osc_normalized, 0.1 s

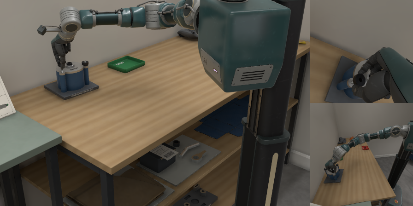R 481 -592 139, 0 0 -100, 32 -95 0, 13, tips 15 26 124, 15 63 125, 7 45 63, -10 43 56, -22 42 51. Base. Camera 514 959 731, -23 -86 -45, -97 26 1

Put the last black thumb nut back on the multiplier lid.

[0.001, -0.002, -0.014, 0.000, 0.000, 0.000, 1.00, 0.000, 0.000, 0.000, 0.000, 0.000, 0.000, 0.000, 0.000, 0.000, 0.000, 0.000, 0.000, 0.000, 0.000, 0.000, 0.000, 0.000, 0.000]
